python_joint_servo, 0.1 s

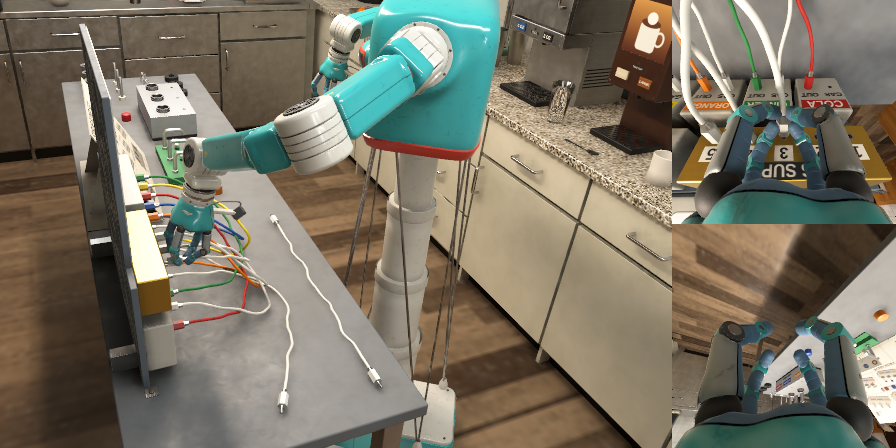R joints 23 72 -43 142 51 -91 48, 305 -331 243, 22 -10 -97, 92 35 17, 38, tips 0 -25 123, 26 0 123, 0 26 123, -26 0 123. L joints 36 81 -63 107 60 -61 34, 406 477 184, 21 16 -97, -97 19 -18, 14, tips 0 11 122, 12 0 122, 0 -16 123, -16 0 123. Torso joints 674. Base. Camera -42 1386 881, 14 -84 -52, -98 -21 6
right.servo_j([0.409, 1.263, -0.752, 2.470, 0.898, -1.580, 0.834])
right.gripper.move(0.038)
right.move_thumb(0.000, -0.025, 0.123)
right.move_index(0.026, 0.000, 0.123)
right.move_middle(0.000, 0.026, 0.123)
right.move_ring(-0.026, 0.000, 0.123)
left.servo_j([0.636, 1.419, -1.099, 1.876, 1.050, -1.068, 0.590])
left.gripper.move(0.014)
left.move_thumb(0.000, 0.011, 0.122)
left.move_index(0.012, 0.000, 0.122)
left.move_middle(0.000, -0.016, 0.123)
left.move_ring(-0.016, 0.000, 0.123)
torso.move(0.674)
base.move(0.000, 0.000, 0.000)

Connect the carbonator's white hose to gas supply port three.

right.servo_j([0.411, 1.262, -0.751, 2.471, 0.899, -1.583, 0.835])
right.gripper.move(0.037)
right.move_thumb(0.000, -0.026, 0.123)
right.move_middle(0.000, 0.026, 0.124)
right.move_ring(-0.025, 0.000, 0.123)
left.servo_j([0.641, 1.414, -1.099, 1.855, 1.060, -1.063, 0.573])
left.gripper.move(0.000)
left.move_thumb(0.000, -0.005, 0.112)
left.move_index(-0.012, 0.000, 0.105)
left.move_middle(0.000, 0.012, 0.104)
left.move_ring(0.013, 0.000, 0.104)
